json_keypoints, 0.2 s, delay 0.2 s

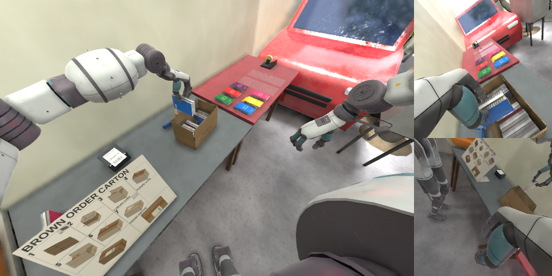R 347 -528 271, -7 -24 -97, 36 90 -25, 37, tips 21 29 153, 29 86 154, 6 86 154. L 765 -53 319, -3 1 -100, -65 76 2, 24, tips 21 -36 153, 30 -80 154, 6 -81 154. Base. Head -14 52. Camera 119 -19 769, 60 -15 -78, -25 -97 0
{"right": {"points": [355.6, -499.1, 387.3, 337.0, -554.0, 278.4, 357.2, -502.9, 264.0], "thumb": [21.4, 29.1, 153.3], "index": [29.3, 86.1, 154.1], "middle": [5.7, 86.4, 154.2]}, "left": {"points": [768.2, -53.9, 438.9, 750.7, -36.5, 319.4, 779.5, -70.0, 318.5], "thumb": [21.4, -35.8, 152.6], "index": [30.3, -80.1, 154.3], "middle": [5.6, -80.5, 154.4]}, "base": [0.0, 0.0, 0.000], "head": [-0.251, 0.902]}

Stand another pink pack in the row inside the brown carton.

{"right": {"points": [355.3, -499.2, 387.6, 336.9, -553.9, 278.6, 357.1, -502.9, 264.3], "thumb": [21.7, 29.4, 153.3], "index": [29.3, 86.2, 154.1], "middle": [5.7, 86.5, 154.1]}, "left": {"points": [798.7, -139.3, 427.7, 786.6, -127.3, 308.0, 806.9, -148.9, 307.5], "thumb": [23.1, -56.7, 146.4], "index": [29.7, -67.0, 150.6], "middle": [6.0, -73.1, 152.0]}, "base": [-0.1, 0.1, 0.000], "head": [-0.253, 0.902]}
